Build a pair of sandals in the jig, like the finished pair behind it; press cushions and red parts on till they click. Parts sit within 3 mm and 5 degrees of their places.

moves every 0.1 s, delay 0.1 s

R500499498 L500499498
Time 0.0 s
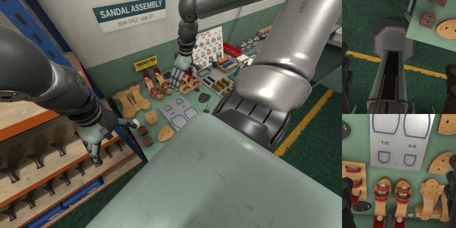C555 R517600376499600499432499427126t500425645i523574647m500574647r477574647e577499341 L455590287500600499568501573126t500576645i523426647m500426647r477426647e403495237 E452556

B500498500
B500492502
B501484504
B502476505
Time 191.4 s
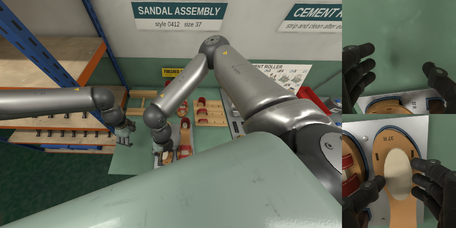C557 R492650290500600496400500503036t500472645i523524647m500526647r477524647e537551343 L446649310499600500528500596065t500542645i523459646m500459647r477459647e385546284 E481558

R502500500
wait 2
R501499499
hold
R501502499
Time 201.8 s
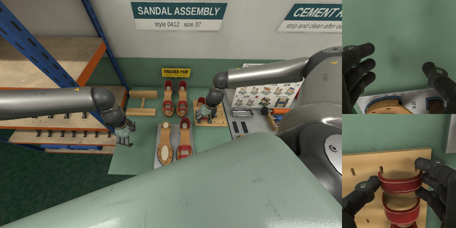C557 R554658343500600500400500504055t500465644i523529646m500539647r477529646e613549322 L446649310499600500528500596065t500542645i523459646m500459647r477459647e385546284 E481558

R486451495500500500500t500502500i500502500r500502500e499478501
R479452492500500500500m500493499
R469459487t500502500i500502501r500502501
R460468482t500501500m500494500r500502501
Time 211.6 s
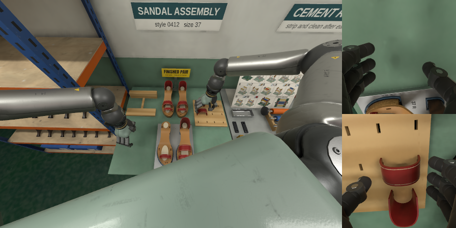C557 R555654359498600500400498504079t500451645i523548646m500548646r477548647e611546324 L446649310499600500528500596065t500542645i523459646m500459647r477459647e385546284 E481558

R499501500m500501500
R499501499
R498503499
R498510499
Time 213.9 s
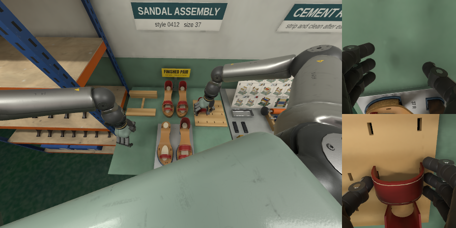C557 R555664360498600500400498504068t500456645i523540646m500541647r477540647e608550326 L446649310499600500528500596065t500542645i523459646m500459647r477459647e385546284 E481558

R499494499t500514498r500494499
R499486499i500492499m500490499r500495499
R499476498t500508500i500494500m500491500r500499500
R497464496t500505500i500495500m500493500r500501501
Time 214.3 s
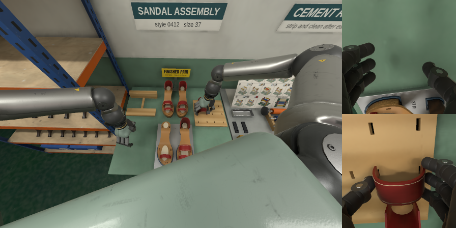C557 R555661360498600500400498504064t500460644i523538646m500541647r477533646e609549326 L446649310499600500528500596065t500542645i523459646m500459647r477459647e385546284 E481558

R493454493t500503500i500496500r500502501e504480496
R487450487t500503500m500494500r500502501
R481452480t500502500i500497500m500495500r500502500
R474460473
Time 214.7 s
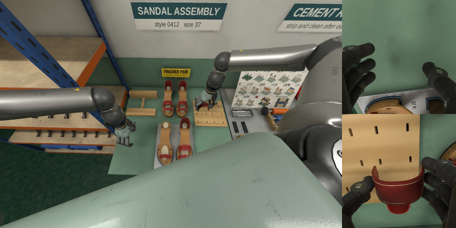C557 R552643357498600501400498504065t500458645i523538647m500541647r477534647e611542323 L446649310499600500528500596065t500542645i523459646m500459647r477459647e385546284 E481558

R468469468i500498500e487480509
R465478464m500496500r500501500e480477513
R462486461t500503500e474483517
R461494459e470491520
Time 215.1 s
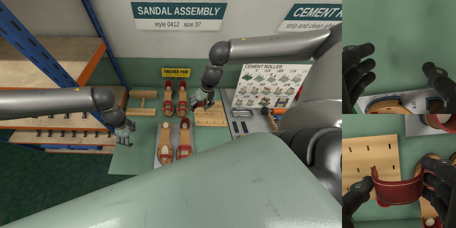C557 R540629344499600501400499504065t500457645i523538647m500540647r477535647e607534326 L445649310499600500528500596065t500542645i523459646m500459647r477459647e385546284 E481558

R460500459499500501500m500496499e463494521
R462505460t500504500e459499522
R462508460t500505500e452503522
R463512460m500496500e448506521
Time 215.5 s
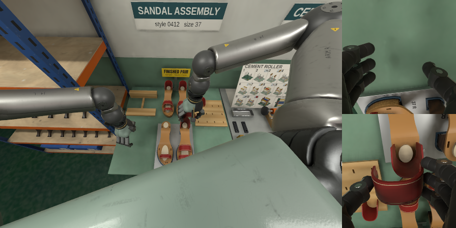C557 R523629327499600500400499504065t500457645i523538647m500540647r477535647e591531335 L446649310499600500528500596065t500542645i523459646m500459647r477459647e385546284 E481558

R463515461e443511518
R463517462e439512514
R465520462t500504500
R466523463
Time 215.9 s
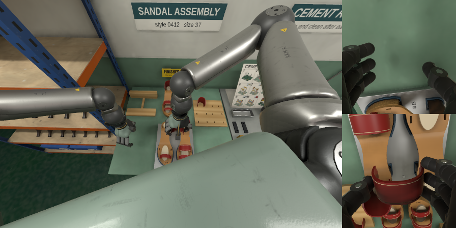C557 R507636311499600500400499504065t500457645i523538647m500540647r477535647e566535343 L446649310499600500528500596065t500542645i523459646m500459647r477459647e385546284 E481558

R470524467t500503500
R478523475500499501500
R486519483
R494511492500500501500t500504500
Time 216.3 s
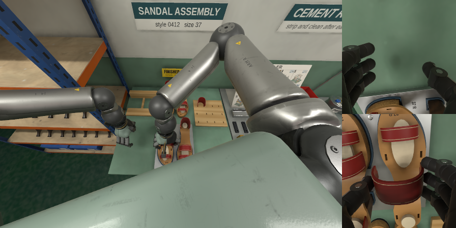C557 R495646297499600500400499503065t500457645i523538647m500540647r477535647e543545344 L446649310499600500528500596065t500542645i523459646m500459647r477459647e386546284 E481558

hold
Ri500497500
hold
R501499499
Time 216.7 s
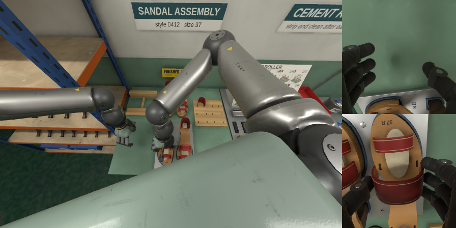C557 R493649295498600499400498503065t500457645i523538647m500540647r477535647e540547343 L446649310499600500528500596065t500542645i523459646m500459647r477459647e385546284 E481558

hold
R502499499
hold
hold
hold
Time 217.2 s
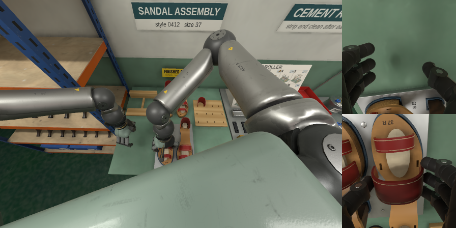C557 R493649295498600499400498503065t500457645i523538647m500540647r477535647e540547343 L446649310499600500528500596065t500542645i523459646m500459647r477459647e385546284 E481558

R500505499
R500509499500500499500
R500511499
R500511500
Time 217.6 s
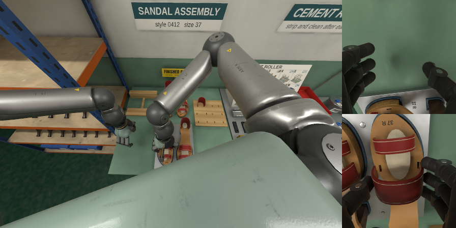C557 R493651295498600499400498503065t500457645i523538647m500540647r477535647e539549343 L446649310499600500528500596065t500542645i523459646m500459647r477459647e385546284 E481558

R500509499
R500505499
R501503499
R501503499
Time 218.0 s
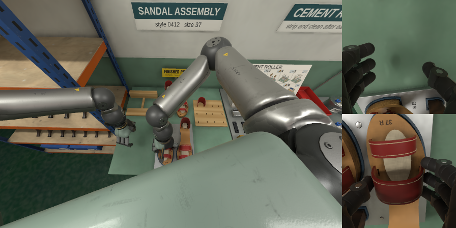C557 R493655295499600499400499503065t500457645i523538647m500540647r477535647e539552343 L446649310499600500528500596065t500542645i523459646m500459647r477459647e385546284 E481558

R501504499
R501503499
R501502499e500497501
Re499497500
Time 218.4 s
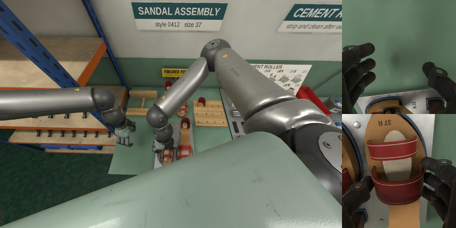C557 R493657295499600499400499503065t500457645i523538647m500540647r477535647e539553343 L446649310499600500528500596065t500542645i523459646m500459647r477459647e386546284 E481558

hold
hold
R501499499t500503500i500499500m500497500
Rt500501500m500499500
Rt500499500i500501500m500501500
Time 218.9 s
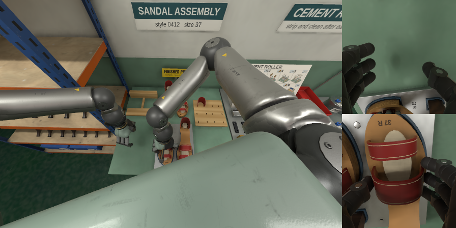C557 R493656295499600499400499503066t500457645i523538647m500541647r477535647e538552343 L446649310499600500528500596065t500542645i523459646m500459647r477459647e385546284 E481558

Rr500501500
Rt500499500i500501500m500501500r500502500
Rt500498500i500501500m500501500
Rt500496500i500504500m500503500r500504500
R500498499t500494500i500508500m500506500r500508500
R500489499m500505500r500510500
R500480499t500498500
R500475499r500504500
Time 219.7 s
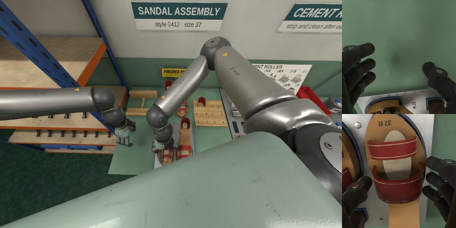C557 R493655295499600499400499503077t500452645i523545647m500546647r477543647e539551343 L446649310499600500528500596065t500542645i523459646m500459647r477459647e385546284 E481558

R498475499
R488483500
R477492499
R473497499
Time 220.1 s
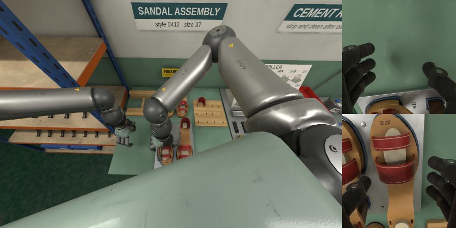C557 R490645295499600499400499503078t500451645i523547647m500547647r477547647e538544343 L446649310499600500528500596065t500542645i523459646m500459647r477459647e385546284 E481558

R477500499
R487503499501500500500
R497506499
R501510499
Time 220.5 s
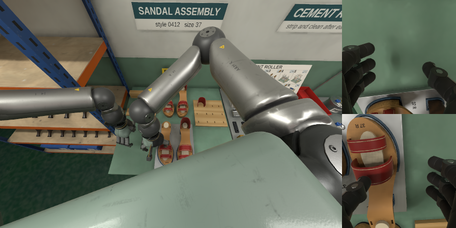C557 R481645295499600500400499503078t500451645i523547647m500547647r477547647e530545341 L446649310499600500528500596065t500542645i523459646m500459647r477459647e386546284 E481558

R501512500e499505501
R501516500t500501500e500508500
R501519500
R503519500
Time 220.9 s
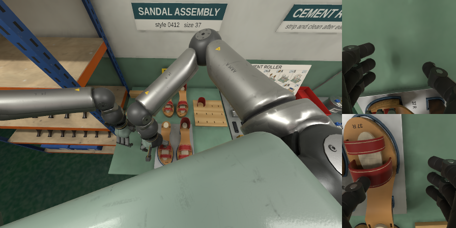C557 R481648296502600500400502503080t500450644i523547647m500547647r477547647e527546341 L446649310499600500528500596065t500542645i523459646m500459647r477459647e385546285 E481558

R504516500t500503502
R505508500t500505503
R505501500
R504494500
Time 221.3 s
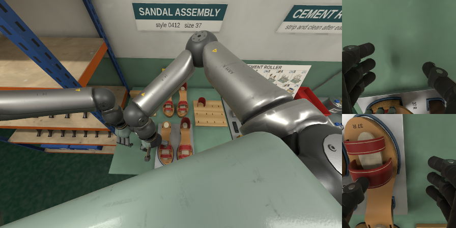C557 R481649296505600500400505504080t500449644i523547647m500547647r477547647e526546340 L446650311499600500528500596065t500542645i523459646m500459647r477459647e386546285 E481558

R504489501t500503502
R508482506t500502501
R516477514t500499500e530472507
R527478527t500498499e542464506
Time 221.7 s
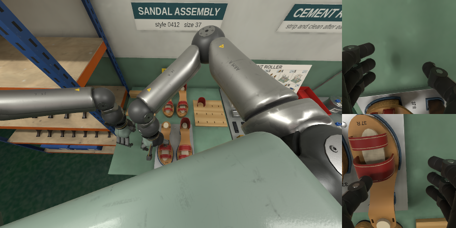C557 R482644297500600500400500503076t500453646i523547647m500547647r477547647e531543341 L446649310499600500528500596065t500542645i523459646m500459647r477459647e386546284 E481558

R537480537e558471506
R542484542e568482504
R545488544e570490499
R545492544e567495494
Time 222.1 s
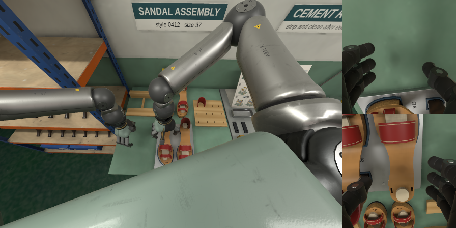C557 R496636311499600500400499503078t500452645i523547647m500547647r477547647e554531343 L446649310499600500528500596065t500542645i523459646m500459647r477459647e386546284 E481558

R544493544e562496489
R543496544e555498486
R543497544e551502484
R543499543500500499500e545508484
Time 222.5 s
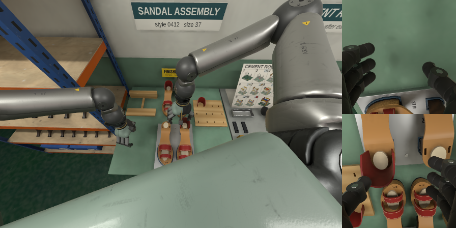C557 R515633331498600500400498503078t500451645i523547647m500547647r477547647e582529338 L446649310499600500528500596065t500542645i523459646m500459647r477459647e385546284 E481558

R544502544
R543505543
R542506543
R542510543e517507491
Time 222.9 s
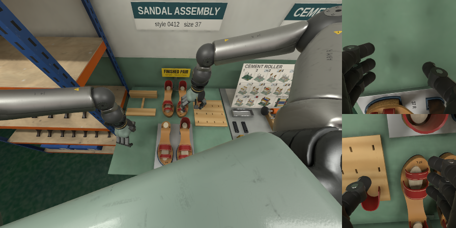C557 R533633350498600499400498503078t500451645i523547647m500547647r477547647e599532331 L446649310499600500528500596065t500542645i523459646m500459647r477459647e385546284 E481558

R541514542e509505495
R539520540
R533525534
R524529523e496520505
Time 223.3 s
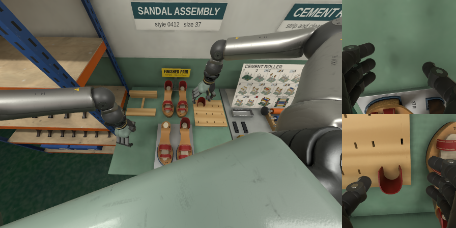C557 R551640369498600499400498503078t500451645i523547647m500547647r477547647e605535328 L446649310499600500528500596065t500542645i523459646m500459647r477459647e385546284 E481558

R514527513e498523504
R506516505e496516503
Re497505502
hold
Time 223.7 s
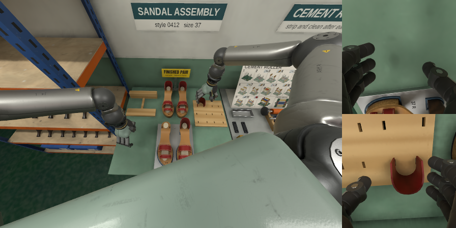C557 R559651376498600499400498503078t500451645i523547647m500547647r477547647e604543329 L446649310499600500528500596065t500542645i523459646m500459647r477459647e385546284 E481558

R499498498500501500500
hold
hold
hold
